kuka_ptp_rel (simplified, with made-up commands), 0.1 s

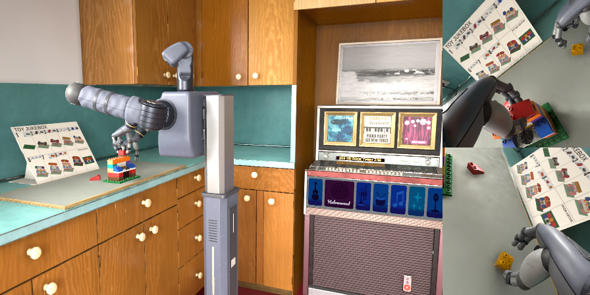R joints 95 61 -110 101 100 -38 -17, 547 -239 63, 1 0 -100, 64 77 0, 48, tips 15 15 124, 24 78 125, 6 79 125, -10 40 66, -21 39 60. L joints 105 13 -102 124 64 -90 116, 412 -22 143, 0 0 -100, -100 -3 0, 26, tips 15 -25 124, 24 -65 126, 7 -67 125, -10 -43 56, -22 -42 51. Torso joints 745. Base. Camera -809 1490 413, 42 -90 -13, -91 -42 -1

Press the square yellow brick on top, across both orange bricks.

R: PTP_REL {A1 -0.82, A2 -0.25, A3 -0.10, A4 -0.31, A5 -0.40, A6 0.75, A7 -0.07}
R: GRIP(40.4)
R: SET_thumb({thumb_x -1.0, thumb_y -7.5, thumb_z 1.0})
R: SET_index({index_x 0.8, index_y 3.2, index_z 0.0})
R: SET_middle({middle_x 0.0, middle_y 2.2, middle_z 0.8})
R: SET_ring({ring_x -1.0, ring_y 0.0, ring_z 2.0})
L: PTP_REL {A1 -0.19, A2 -0.02, A3 -0.12, A4 0.00, A5 -0.38, A6 -0.08, A7 0.68}
L: GRIP(11.4)
